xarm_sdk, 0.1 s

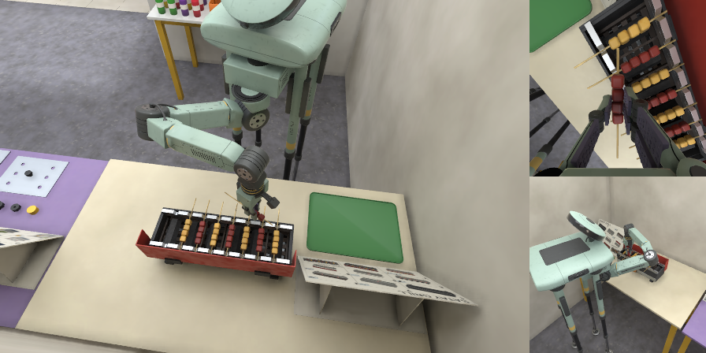R 567 170 199, 0 0 -100, 98 -22 -1, 18. Base. Camera 926 350 985, -52 -21 -83, -41 91 2
arm.set_servo_cartesian([566.6, 169.7, 199.1, -179.7, -0.2, 77.3])
arm.set_gripper_position(124)
base.move(0.0, 0.0, 0.0)

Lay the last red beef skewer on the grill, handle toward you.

arm.set_servo_cartesian([598.7, 117.2, 208.2, -180.2, -0.1, 63.8])
arm.set_gripper_position(99)
base.move(0.1, -0.2, 0.0)
